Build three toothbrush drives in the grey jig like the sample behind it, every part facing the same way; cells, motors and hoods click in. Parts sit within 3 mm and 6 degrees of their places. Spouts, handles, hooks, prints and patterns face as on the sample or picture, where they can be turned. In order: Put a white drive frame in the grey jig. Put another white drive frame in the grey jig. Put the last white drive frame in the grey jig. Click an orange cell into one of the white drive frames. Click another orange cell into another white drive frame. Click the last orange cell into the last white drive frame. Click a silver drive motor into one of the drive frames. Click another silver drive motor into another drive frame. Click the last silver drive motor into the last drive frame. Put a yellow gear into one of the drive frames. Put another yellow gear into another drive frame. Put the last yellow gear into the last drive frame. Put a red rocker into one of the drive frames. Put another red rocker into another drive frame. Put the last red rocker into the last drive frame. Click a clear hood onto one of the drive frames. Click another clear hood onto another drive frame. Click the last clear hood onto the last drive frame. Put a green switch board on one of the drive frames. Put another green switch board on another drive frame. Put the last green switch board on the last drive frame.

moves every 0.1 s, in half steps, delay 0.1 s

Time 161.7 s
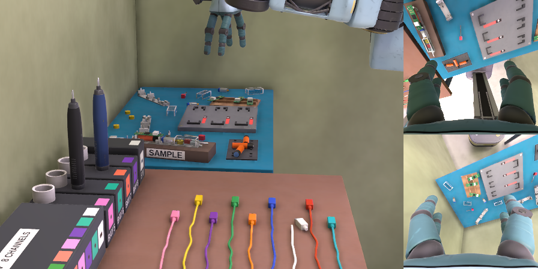C518 R532551746500600500456500410112t519434631i519566631m481566631r481434631e607510754 L512574664500600500544500590112t519566631i519434631m481434631r481566631e522531589

R502502498 L502502498
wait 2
Re500494502 L502502500e500494500
Re500488504 Le498488500
Re502484506 Le498484500
Re502482508 Le498484498
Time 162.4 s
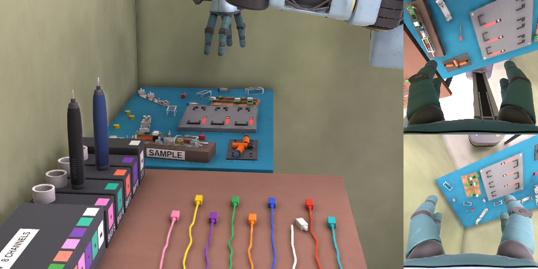C518 R532551746500600500456500410112t519434631i519566631m481566631r481434631e607509754 L512574664500600500544500590112t519566631i519434631m481434631r481566631e522530589

Re502478508 Le498482498
R502504500e502476508 Le498478498
Re500472508 Le498474498
Re500470508 Le498472498
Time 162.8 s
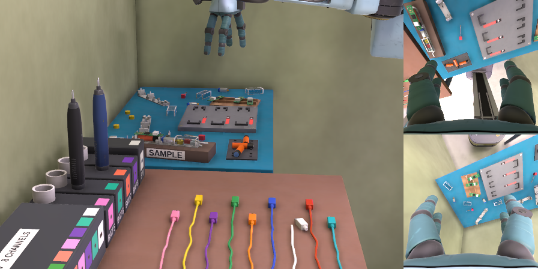C518 R532551746500600500456500410112t519434631i519566631m481566631r481434631e608506756 L512574664500600500544500590112t519566631i519434631m481434631r481566631e522527588

Re500468510 Le498470498
Re500468510 L502504498e498468498
Re500466508 Le498466498
Re498466508 Le498468500
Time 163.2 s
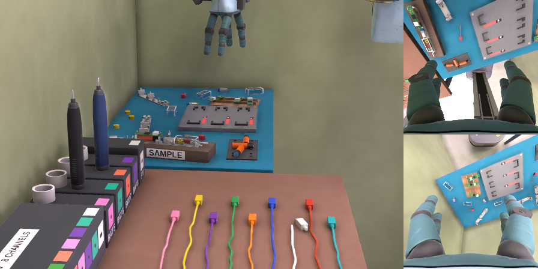C518 R532551746500600500456500410112t519434631i519566631m481566631r481434631e608499758 L512574664500600500544500590112t519566631i519434631m481434631r481566631e522520588

Re498464506 Le498468500
Re498464506 Le500468500
Re498466506 Le500468502
Re496466506 Le500468502
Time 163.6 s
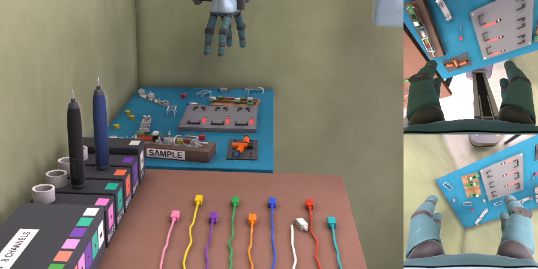C518 R532551746500600500456500410112t519434631i519566631m481566631r481434631e608492759 L512574664500600500544500590112t519566631i519434631m481434631r481566631e522515588

Re496466506 L502500500e500468502
R504500498e496466504 Le500466504
Re496468504 Le500468504
Re496472502 L502500498e500472504
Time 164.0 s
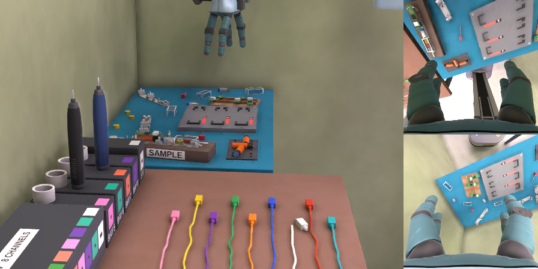C518 R533551746500600500456500410112t519434631i519566631m481566631r481434631e607488760 L512574664500600500544500590112t519566631i519434631m481434631r481566631e521510588

Re496474502 Le500476502
R502500500e496478500 Le500480502
Re496480500 Le500482504
Re496484500 Le500484502
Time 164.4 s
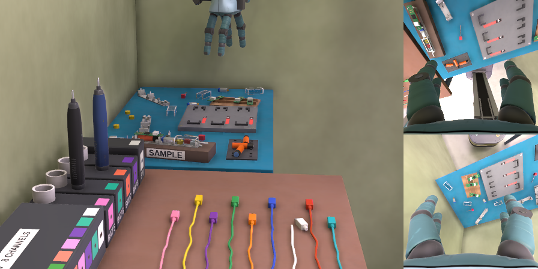C518 R533551746500600500456500410112t519434631i519566631m481566631r481434631e606483760 L512574664500600500544500590112t519566631i519434631m481434631r481566631e522505589

hold
Re498492500 Le500492502
hold
hold
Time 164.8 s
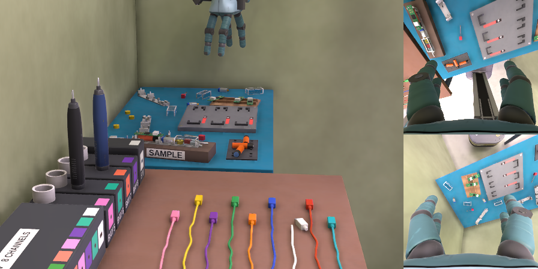C518 R532551746500600500456500410112t519434631i519566631m481566631r481434631e606481760 L512574664500600500544500590112t519566631i519434631m481434631r481566631e522504589

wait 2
L506504498
L510512496
L524530493
L536548489
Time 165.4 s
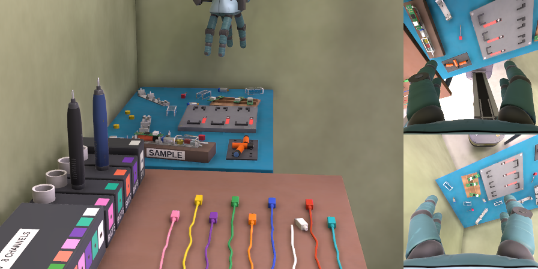C518 R533551746500600500456500410112t519434631i519566631m481566631r481434631e606481760 L513575663500600500544500590112t519566631i519434631m481434631r481566631e522505589

R502500498 L547566486
L553576484
L553576484
L549568484
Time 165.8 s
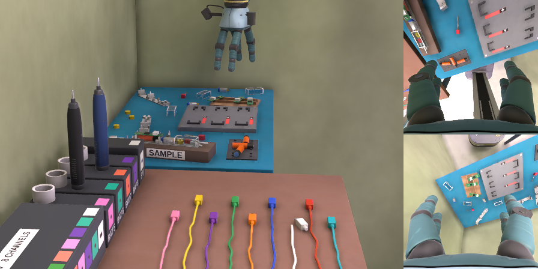C518 R532551746500600500456500410112t519434631i519566631m481566631r481434631e606481760 L520585661500600500544500590112t519566631i519434631m481434631r481566631e522508588

L537548486
L524530493
L512514496
hold
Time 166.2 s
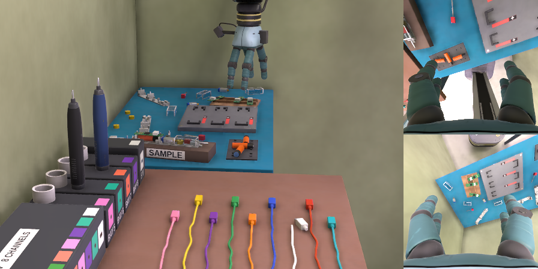C518 R532551746500600500456500410112t519434631i519566631m481566631r481434631e606481760 L526594659500600500544500590112t519566631i519434631m481434631r481566631e523513588

hold
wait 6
R502504492496498500500
R503510480492496498500
R503518466486494499500
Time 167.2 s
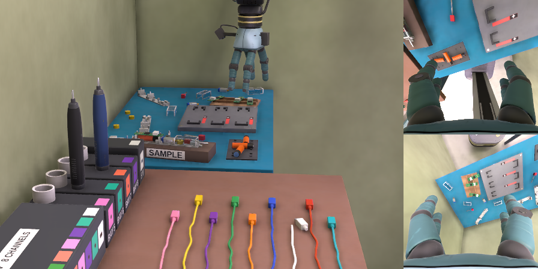C518 R532551745500600499456500410112t519434631i519566631m481566631r481434631e606481760 L527595659500600500544500590112t519566631i519434631m481434631r481566631e523513588

R502526450478490497500e490534502
R503532436470488497500e490546504
R505534424462486496500e490558504
R508536412454484496500e490564502
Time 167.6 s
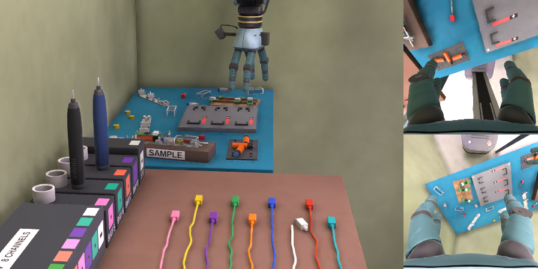C518 R533556736503599485461487409112t519434631i519566631m481566631r481434631e604488761 L527595659500600500544500590112t519566631i519434631m481434631r481566631e523513588

R510534402446484498500e492574502
R512532397438484499500e500586500
R514524395432486501500e504594498
R514516399426490503500e514600495
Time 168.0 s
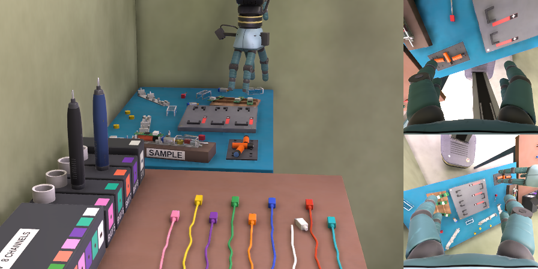C518 R534560720507591459469463412112t519434631i519566631m481566631r481434631e603498761 L527595659500600500544500590112t519566631i519434631m481434631r481566631e523513588

R514510407420494507500e520608491
R513502423416502509500e532610489
R510498442412510514500e543614482
R498494462411522520500e555616476
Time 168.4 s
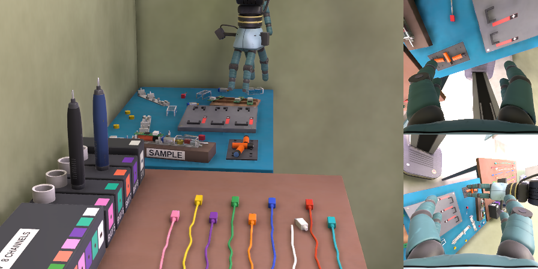C518 R536562703508564423474427437112t519434631i519566631m481566631r481434631e606516760 L527595659500600500544500590112t519566631i519434631m481434631r481566631e523513588

R471500483413544528500e565616467
R424512503427578533500e566610461
R383528521449602528500e558590458
R363542538473614517500e542570458 L502502498
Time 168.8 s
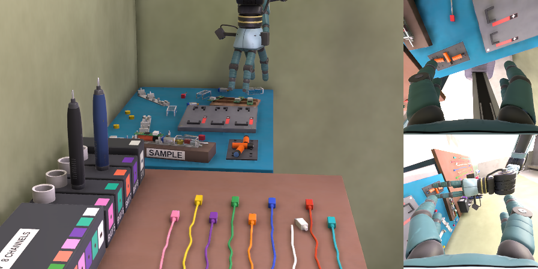C518 R527561698473513405481402493112t519434631i519566631m481566631r481434631e618540753 L527595659500600500544500590112t519566631i519434631m481434631r481566631e523513588

R368554554490614504500e530552463
R387566569502612492500e525542467
R411578584507610482500e521536467
R444590594509606472500
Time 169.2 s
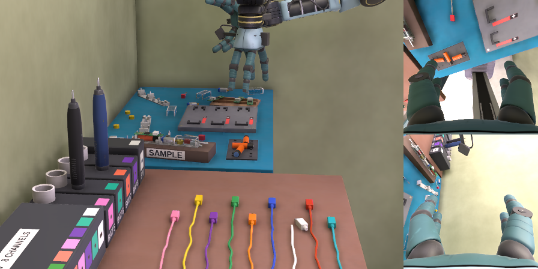C518 R506568707424505435485402510112t519434631i519566631m481566631r481434631e621546748 L527595659500600500544500590112t519566631i519434631m481434631r481566631e523513588

R478600601512602463500
R512608600514598457500e519532465
R542610596514592451500e518530463
R570606589514586445500e518530463
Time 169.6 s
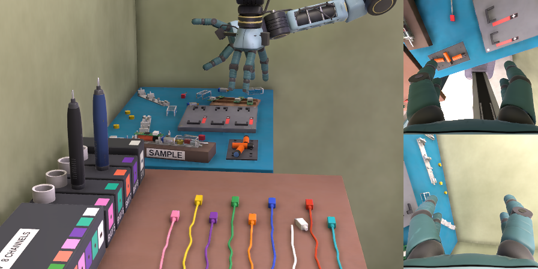C518 R499587727404527497472405517112t519434631i519566631m481566631r481434631e626553741 L527595659500600500544500590112t519566631i519434631m481434631r481566631e523513588

R593596580509578438500e515524467
R611582567505570432500e515520471
R622568549497560428500e513518473
R627552531487546424500e511514476
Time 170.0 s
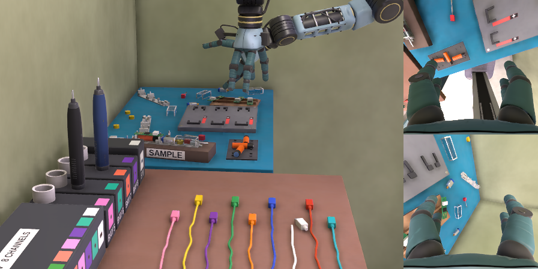C518 R513603741424555535453416528112t519434631i519566631m481566631r481434631e628556737 L527595659500600500544500590112t519566631i519434631m481434631r481566631e523513588

R626536509477532423500e509512480
R620520489469518425500e507510484
R609504471463504433500e507508486
R597490462458492442500e506506490
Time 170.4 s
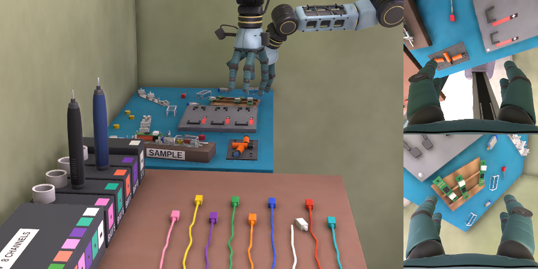C518 R535611744464584539430447548112t519434631i519566631m481566631r481434631e631559733 L527595659500600500544500590112t519566631i519434631m481434631r481566631e523513588

R582480459456486452500e506504492
R568474461460482462500e504504494
R557474466465480469500e502504494
R543476472473482477500e500502496
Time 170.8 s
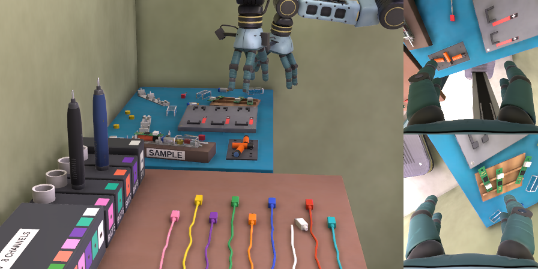C518 R551609737490598515416483551112t519434631i519566631m481566631r481434631e633560732 L527595659500600500544500590112t519566631i519434631m481434631r481566631e523513588

R529480479479486485500e498500498
R517488487
hold
hold
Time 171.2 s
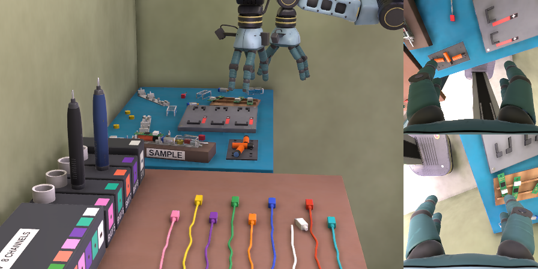C518 R558605733500600501410499544112t519434631i519566631m481566631r481434631e634560731 L527595659500600500544500590112t519566631i519434631m481434631r481566631e523513588

hold
hold
B504499503
B511496509
B520492517
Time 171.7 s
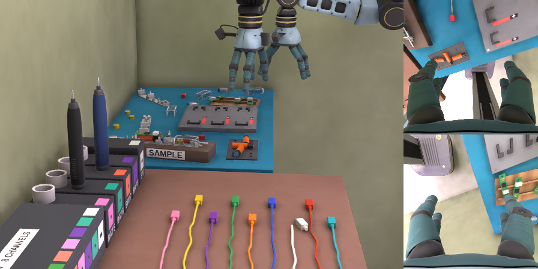C518 R557605733500600500410500544112t519434631i519566631m481566631r481434631e633560731 L527595659500600500544500590112t519566631i519434631m481434631r481566631e523513588

B529488524
B538486531
B545484536
B549483540
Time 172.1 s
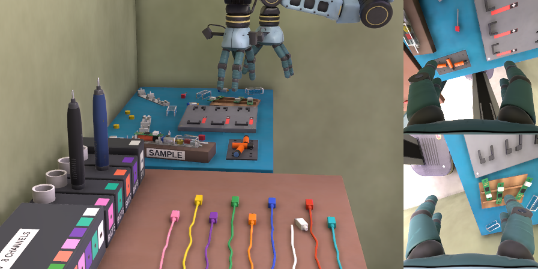C518 R540605738500600500407500537112t519434631i519566631m481566631r481434631e612560744 L516595661500600500537500593112t519566631i519434631m481434631r481566631e516513591

B552481543
B554481544
B554481544
B552482543
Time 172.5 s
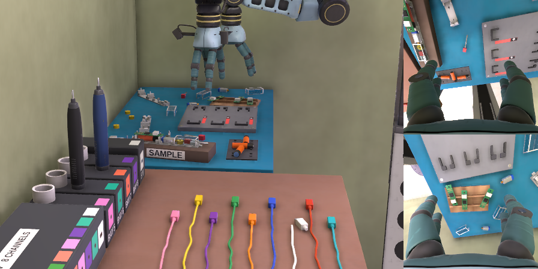C518 R515605742500600500403500526112t519434631i519566631m481566631r481434631e590560754 L499595663500600500526500597112t519566631i519434631m481434631r481566631e509513593

B548483540
B543484536
B537486530
B529489524
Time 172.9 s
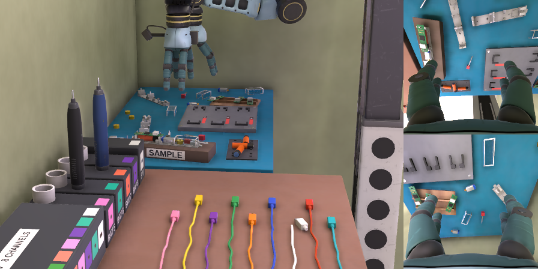C518 R485605742500600500401500513112t519434631i519566631m481566631r481434631e555560766 L480595663500600500513500599112t519566631i519434631m481434631r481566631e499513594

B520493516
B511496509
hold
hold
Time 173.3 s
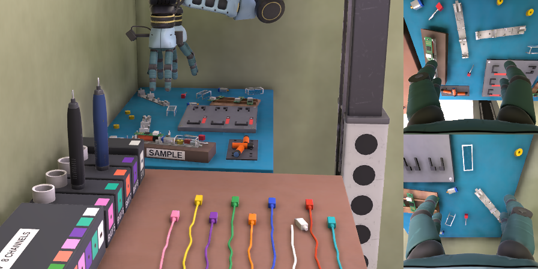C518 R475605742500600500400500509112t519434631i519566631m481566631r481434631e548560768 L474595662500600500509500600112t519566631i519434631m481434631r481566631e496513594

hold
hold
hold
L494504498t500494500i500506500m500506500r500494500
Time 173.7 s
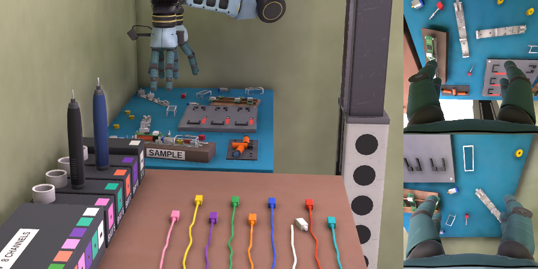C518 R476605742500600500400500509112t519434631i519566631m481566631r481434631e547560767 L474595662500600500509500600112t519566631i519434631m481434631r481566631e497513594

L490508494500496500500t500488500i500512500m500512500r500488500
L474520489500492500500t500488500i500512500m500512500r500488500
L455536484500488500500t500489500i500511500m500511500r500489500
L439556479500484500500t500489500i500511500m500511500r500489500
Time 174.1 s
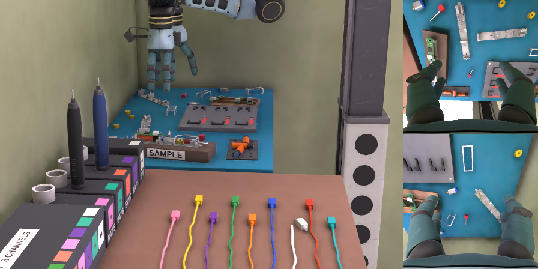C518 R476605742500600500400500509112t519434631i519566631m481566631r481434631e547560767 L472596661500600500507500600095t519555631i519444631m481444631r481556631e496514594

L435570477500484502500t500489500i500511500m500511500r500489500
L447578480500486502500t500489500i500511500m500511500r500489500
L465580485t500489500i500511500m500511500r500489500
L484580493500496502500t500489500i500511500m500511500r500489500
